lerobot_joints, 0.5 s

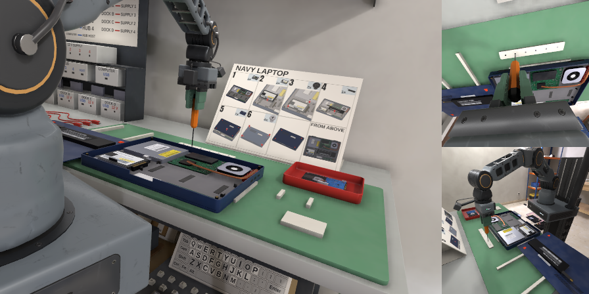R joints -24 54 56 0 70 -168, 611 246 140, 0 0 -100, 22 -98 0, 18. Torso joints 540. Base. Camera -6 -317 257, 78 57 -27, 62 -78 12
{"j1.pos": -24.0, "j2.pos": 53.9, "j3.pos": 56.0, "j4.pos": 0.0, "j5.pos": 70.1, "j6.pos": -168.4, "grip.pos": 19, "t1.pos": 539.9, "forward.pos": 0.0, "left.pos": 0.0, "turn_left.pos": 0.0}

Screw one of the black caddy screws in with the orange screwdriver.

{"j1.pos": -24.0, "j2.pos": 53.2, "j3.pos": 55.2, "j4.pos": 0.0, "j5.pos": 71.6, "j6.pos": -168.4, "grip.pos": 9, "t1.pos": 539.9, "forward.pos": 0.0, "left.pos": 0.0, "turn_left.pos": 0.0}
